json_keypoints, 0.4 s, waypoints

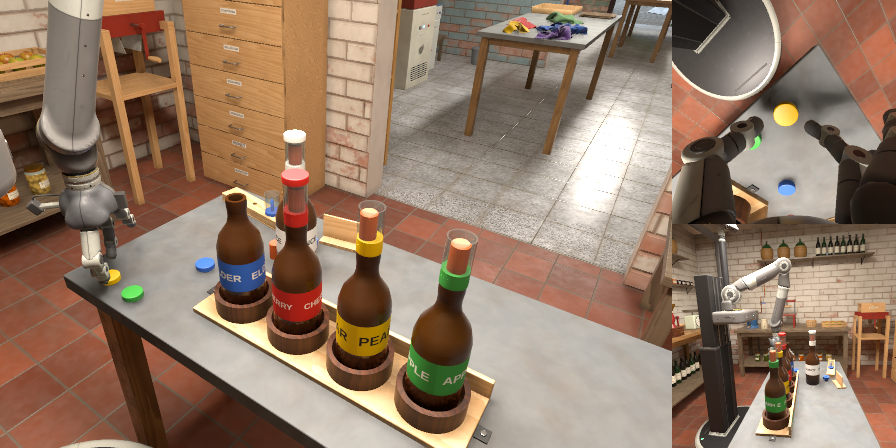R 320 142 43, 1 1 -100, 65 76 1, 56, tips 0 -40 176, 30 124 157, 0 39 178, -30 125 157. Camera -15 -685 612, 68 51 -52, 61 -79 3
{"arm": {"points": [318.7, 140.9, 163.2, 295.8, 112.9, 42.7, 345.0, 170.3, 43.7], "thumb": [0.0, -40.2, 175.7], "index": [30.3, 124.2, 156.8], "middle": [0.0, 38.7, 177.9], "ring": [-30.3, 124.7, 157.0]}}

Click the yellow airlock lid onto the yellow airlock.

{"arm": {"points": [317.5, 144.1, 160.5, 294.7, 116.6, 39.8, 343.8, 174.0, 41.2], "thumb": [0.0, -40.4, 175.7], "index": [30.3, 124.3, 156.7], "middle": [0.0, 38.9, 177.9], "ring": [-30.3, 125.0, 156.8]}}
